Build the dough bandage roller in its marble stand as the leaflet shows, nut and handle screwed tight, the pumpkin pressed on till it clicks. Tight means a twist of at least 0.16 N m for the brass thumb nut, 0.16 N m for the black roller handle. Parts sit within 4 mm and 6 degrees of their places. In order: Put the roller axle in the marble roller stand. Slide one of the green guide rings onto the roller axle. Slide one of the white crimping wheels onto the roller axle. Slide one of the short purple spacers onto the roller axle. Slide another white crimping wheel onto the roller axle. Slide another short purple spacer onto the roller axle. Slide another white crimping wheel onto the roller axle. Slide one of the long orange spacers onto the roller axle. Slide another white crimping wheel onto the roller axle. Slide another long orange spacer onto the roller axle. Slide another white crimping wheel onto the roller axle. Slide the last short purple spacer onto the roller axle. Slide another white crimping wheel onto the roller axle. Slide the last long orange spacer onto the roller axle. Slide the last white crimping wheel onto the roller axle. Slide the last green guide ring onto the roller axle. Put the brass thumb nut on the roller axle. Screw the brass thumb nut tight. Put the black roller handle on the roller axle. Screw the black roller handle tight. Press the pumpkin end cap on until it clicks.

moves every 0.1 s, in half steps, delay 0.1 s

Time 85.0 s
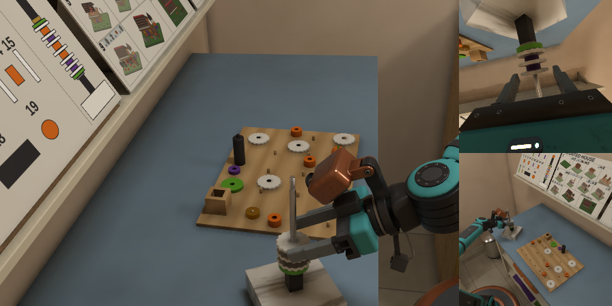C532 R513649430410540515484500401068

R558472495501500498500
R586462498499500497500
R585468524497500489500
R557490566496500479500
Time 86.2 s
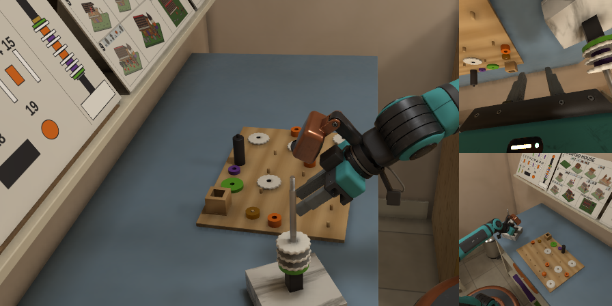C532 R517655462427568512484500401039

R451562603495500472500
R459566589496500475500
R471566569498502478500
R483560543499502486500
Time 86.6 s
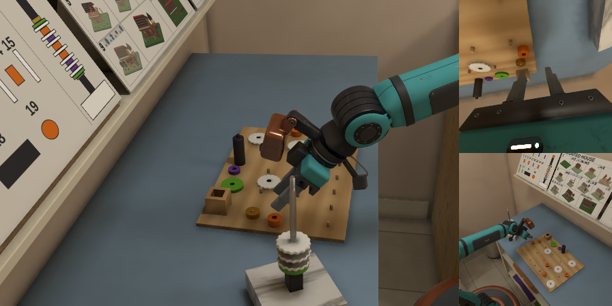C532 R509666479439579509484499401039

R494548519500502491500
R501530507500500496500
hold
hold
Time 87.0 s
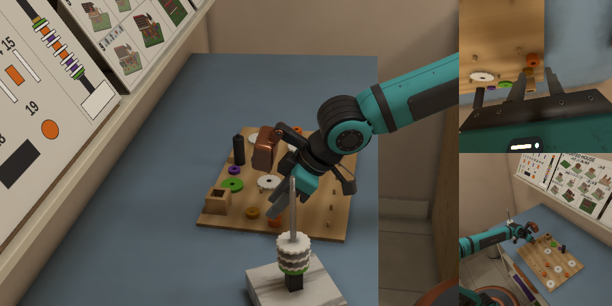C532 R507674483443582509483500401039

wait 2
R500504500
R500512500
R500522500
R501528498
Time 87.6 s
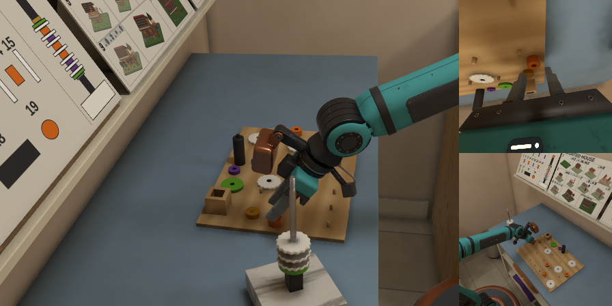C532 R507675483444582509483500401039

R503528499
R503526499
R502518501
hold
